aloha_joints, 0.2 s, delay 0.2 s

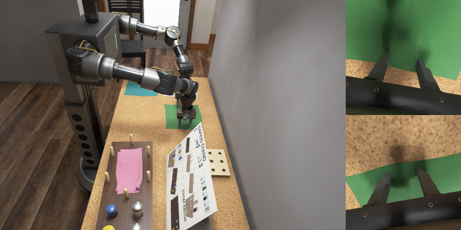R joints 82 5 -118 66 -60 3 58, 568 -106 13, 0 -1 -100, -99 -12 0, 52. L joints 84 5 -124 74 -56 4 79, 546 97 13, 0 0 -100, -99 -12 0, 52. Torso joints 796. Base. Camera 494 -1095 934, 0 76 -65, 100 6 6
[1.473, 0.081, -2.161, 1.287, -0.970, 0.064, 1.372, 0.48, 1.424, 0.089, -2.063, 1.157, -1.055, 0.058, 1.004, 0.48, 0.796, 0.000, 0.000, 0.000]

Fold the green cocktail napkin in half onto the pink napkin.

[1.467, 0.084, -2.161, 1.281, -0.963, 0.073, 1.363, 0.40, 1.417, 0.087, -2.065, 1.136, -1.048, 0.073, 0.988, 0.40, 0.796, 0.000, 0.000, 0.000]
